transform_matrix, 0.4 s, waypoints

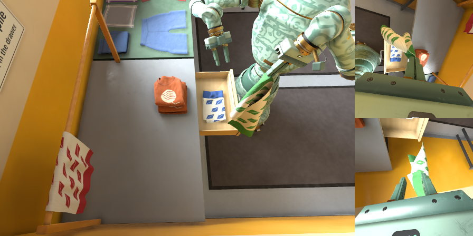R 501 -146 1130, 34 66 -67, -89 45 -1, 40. L 575 73 1304, 35 -25 -90, 57 -71 42, 2. Base. Camera 1126 105 1896, -31 -27 -91, -64 77 -1
right matrix: -0.298 -0.894 0.335 0.501 -0.604 0.449 0.659 -0.146 -0.739 -0.006 -0.673 1.130; gripper: 0.040
left matrix: 0.743 0.571 0.349 0.575 0.661 -0.707 -0.251 0.073 0.103 0.417 -0.903 1.304; gripper: 0.002
base: 0.000 0.000 0.000

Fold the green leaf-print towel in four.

right matrix: -0.298 -0.894 0.335 0.501 -0.604 0.449 0.659 -0.146 -0.739 -0.006 -0.674 1.131
left matrix: 0.743 0.572 0.349 0.575 0.662 -0.707 -0.251 0.073 0.103 0.417 -0.903 1.304; gripper: 0.003
